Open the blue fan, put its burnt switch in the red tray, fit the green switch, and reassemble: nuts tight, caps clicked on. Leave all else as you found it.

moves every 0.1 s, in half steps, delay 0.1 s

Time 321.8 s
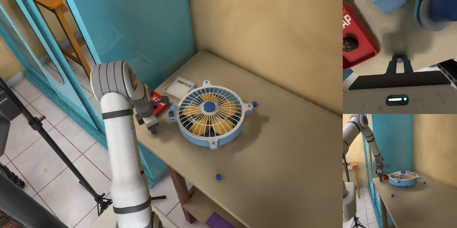C551 R436774443500600500545500411018e440640388

R500472500
R503444502
R509420505
R519404511
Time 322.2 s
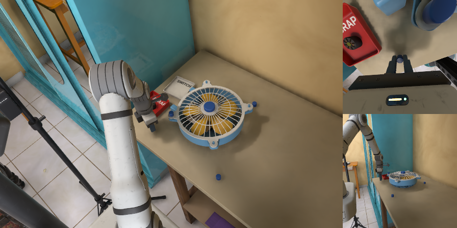C551 R437768443500600500545500411018e440637385

R531402519
R548412532
R563426543
R576446551
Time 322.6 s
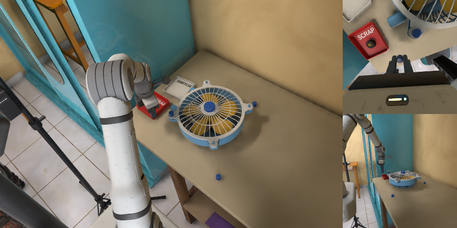C551 R443748447500600500545500411018e444629377

R583466555
R588484559
R591494562
R592498561
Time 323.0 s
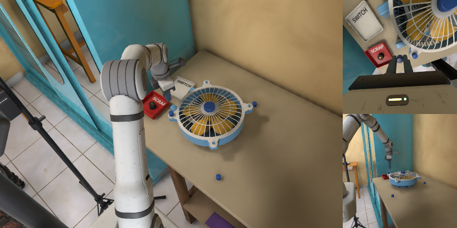C551 R460740459500600500545500411018e452632380

R592500561
R592500561
R589500561
R582500557
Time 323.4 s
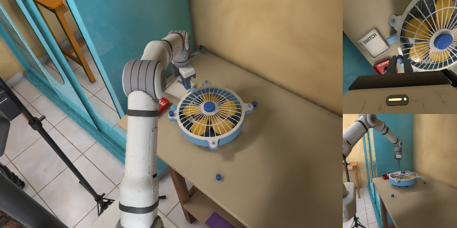C551 R480740471500600500545500411018e462642389

R575500550
R555500536
R535500524
R515498509
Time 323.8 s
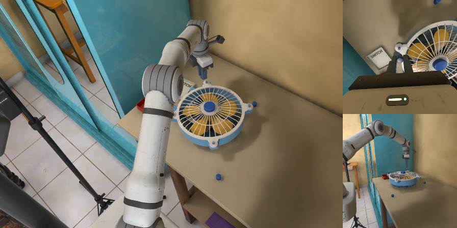C551 R495740482500600500545500411018e470655396

hold
R498500499
hold
hold
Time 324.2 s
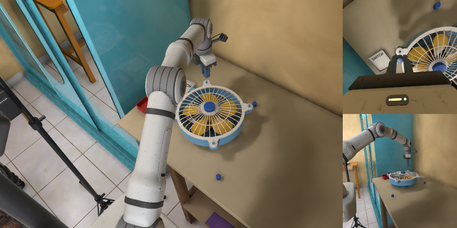C551 R497740483500600500545500411018e471657397

hold
R500508500
R500518500
R500530500
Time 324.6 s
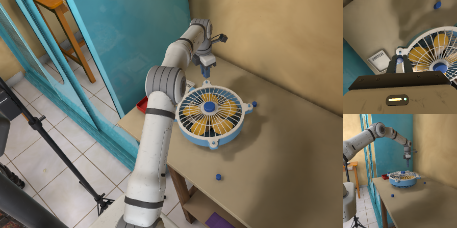C551 R497741483500600500545500411018e471657397

R501536498
R500532500
R500524500
R500520500
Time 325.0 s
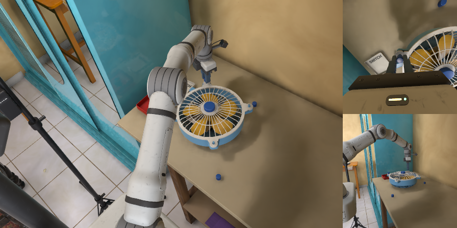C551 R497748483500600500545500411018e471659398

R500516500
R500510500
hold
hold
R499510497
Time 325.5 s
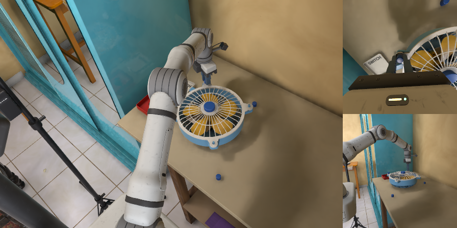C551 R497750483500600500545500411018e472661399

R499518497
R499524497
R499530497
R499530497
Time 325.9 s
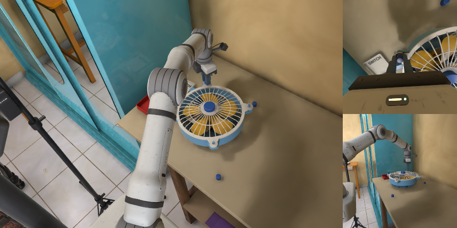C551 R497751483500600501545501411018e472660399

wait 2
R499522497
R498514499
R500506500
R500498500
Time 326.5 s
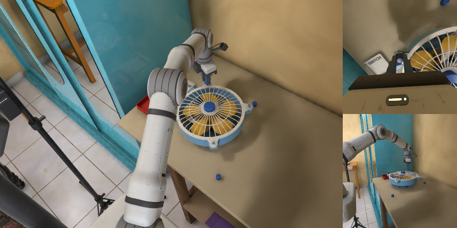C551 R497751483500600501545500411018e472660399

R500496500
hold
hold
R500496500500500500515
hold
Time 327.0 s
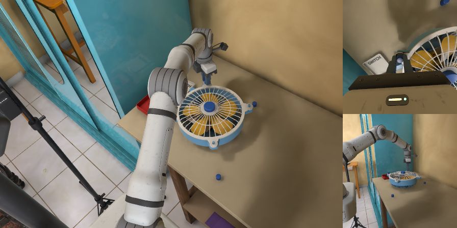C551 R497751483500600500545500411018e472661399

hold
hold
hold
hold
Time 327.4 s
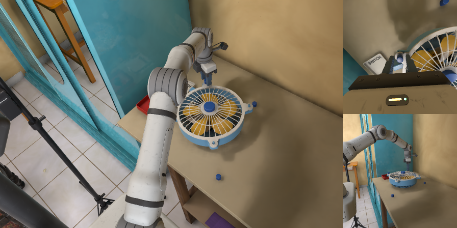C551 R497750483500600500545500411033e472660399

R498494499
R498482499
R501468498
R507454497
R524458491
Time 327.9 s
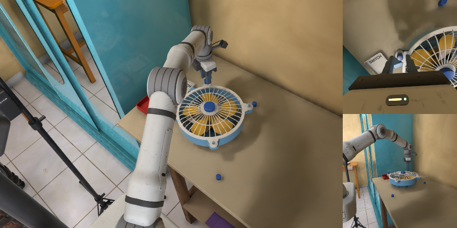C551 R497747483500600500545500411033e471659398

R545476483
R569494474
R587500469
R596500465
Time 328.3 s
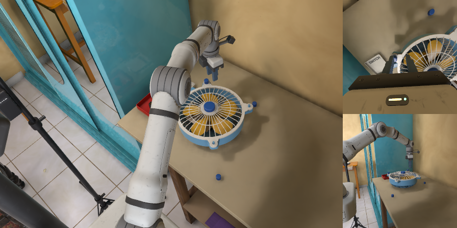C551 R506741479500600500545500411033e475657395

R597502463
R597508463
R596520465
R590538468
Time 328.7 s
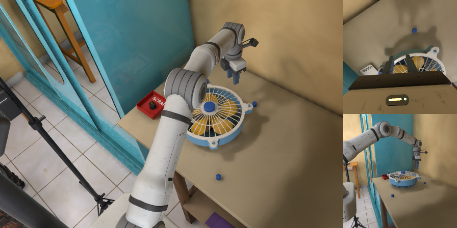C551 R526742472500600500545500411033e485658392

R578558472
R557572479
R536578487
R519568493
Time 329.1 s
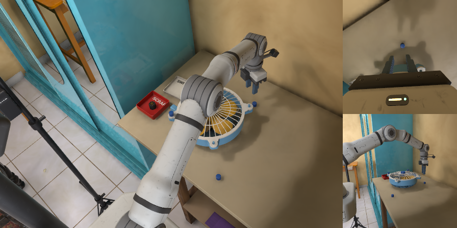C551 R542753465499600500545500411033e495666391

R507548497
R503526499
hold
hold
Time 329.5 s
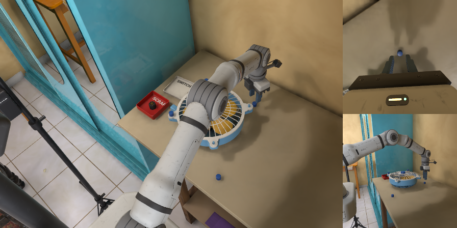C551 R545764465500600500545500411033e497671392

hold
hold
R498500499
R498506499
R498514499
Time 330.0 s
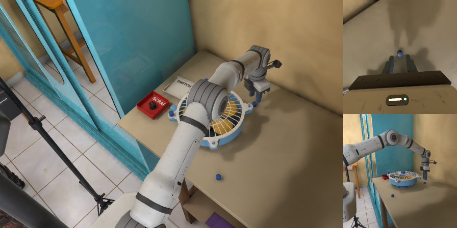C551 R545764464500600500545500411033e497671392

R498528499
R500538500
R500538500
R500530500
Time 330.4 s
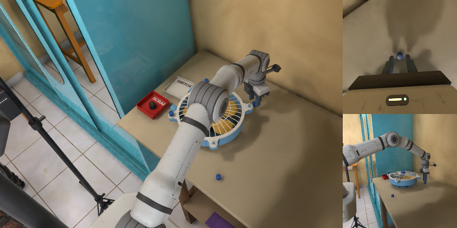C551 R545770464500600500545500411033e498674393

R498520499
hold
hold
hold
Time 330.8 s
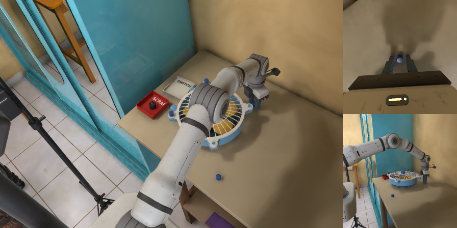C551 R545774464500600500545500411033e498677394

R500500500500500500467
hold
hold
hold
hold
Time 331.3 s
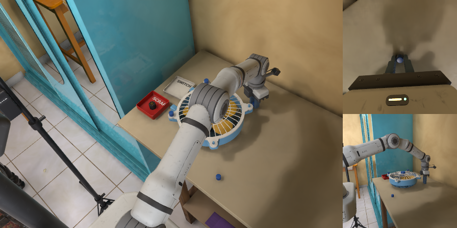C551 R545774464500600500545500411019e498677394

hold
R500492500
R500482500
R498462499
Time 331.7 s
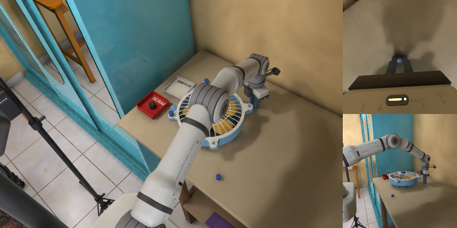C551 R545773464500600500545500411018e498676394

R498438496
R496416491
R494404482
R488404469
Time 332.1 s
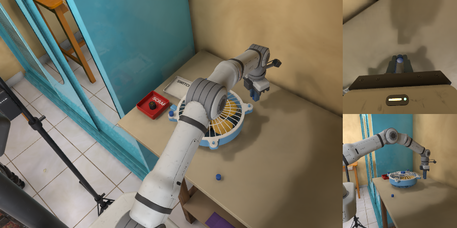C551 R544759463500600500545500411018e497669391

R480410455
R474426442
R471450433
R474472439
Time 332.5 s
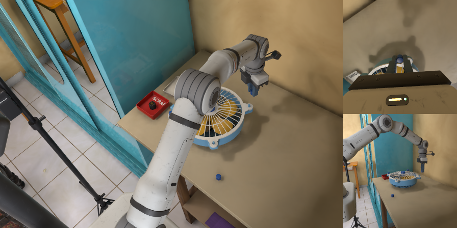C551 R540742453500600500545500411018e492651383

R481488458
R490498478
R496500491
R499500497
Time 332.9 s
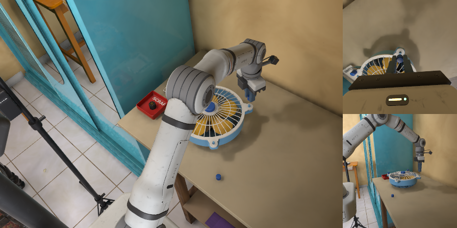C551 R536740446500600500545500411018e489641377

hold
hold
R500508500
R498518499
R498530499
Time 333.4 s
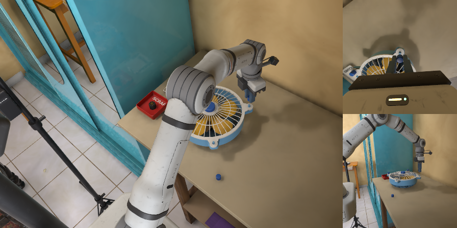C551 R536741445500600500545500411018e489641376

R497536501
R497532501
R498524499
R499518497
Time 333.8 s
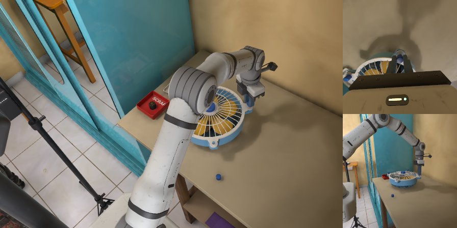C551 R536748446500600500545500411018e490644378

R500516500
R500510500
R500504500
hold
hold
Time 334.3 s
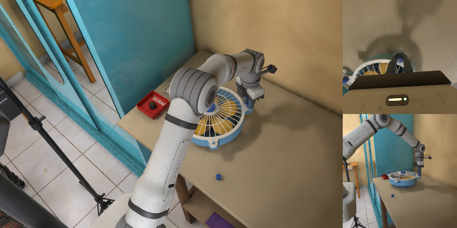C551 R536750445500600500545500411018e490645379

R498510499
R496518500
R496526500
R494532499
R494532499
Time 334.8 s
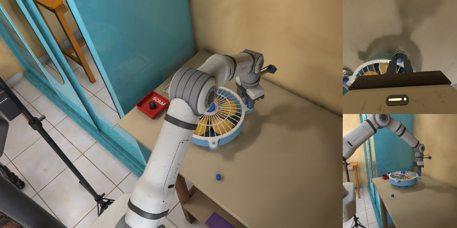C551 R536750445501600501545500411018e490645379

R493532500
hold
hold
R494522499
R496514500
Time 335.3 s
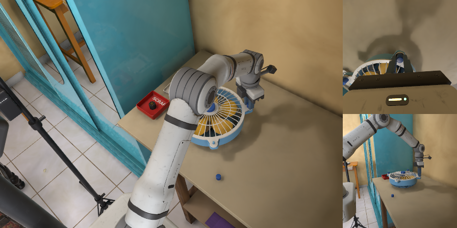C551 R536751445501600501545500411018e490645379

R498506499
R500498500
hold
R500496500
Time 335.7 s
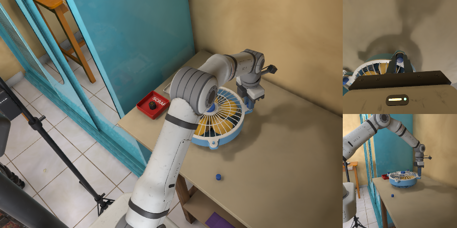C551 R536751445500600500545500411018e490645379

hold
hold
R500496500501500498515
hold
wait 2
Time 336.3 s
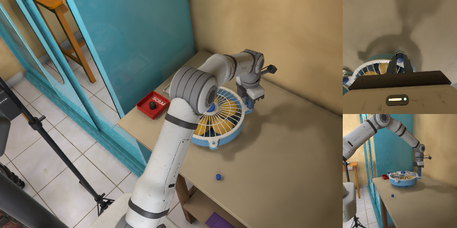C551 R536750445500600500545500411019e490645379

hold
hold
R498494499
R498480499
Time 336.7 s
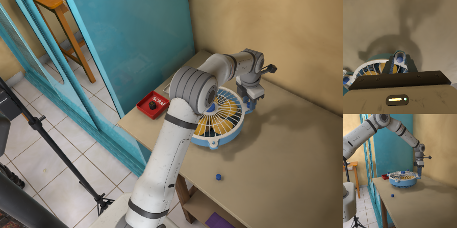C551 R536750445500600500545500411033e490644379

R498466496500498500500
R495456490500496500500
R485460470500492500500
R470478446500486500500
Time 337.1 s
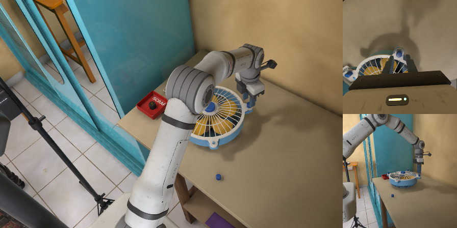C551 R535743444500600500547500412033e488641377

R457494425500480500500
R449500410500474500500
R447500402500472500500
R444500400499472502500
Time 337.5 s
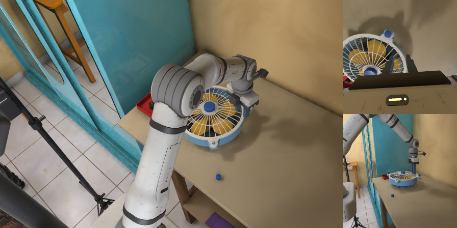C551 R525741428500600501560500420033e483630367

R444500400497472501500
R445500401498472499500
R445506401500474500500
R447516402499474502500
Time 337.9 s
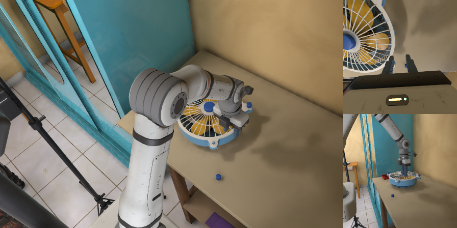C551 R513741407501600501575500434033e475619354

R449532408497474501500
R453550415498476499500
R462568432500480500500
R474582454500488500500
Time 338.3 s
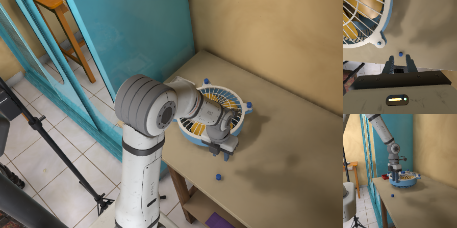C551 R503750388500600500586500449033e470615345

R487576476497494501500
R495556490
R498530496500498500500
hold
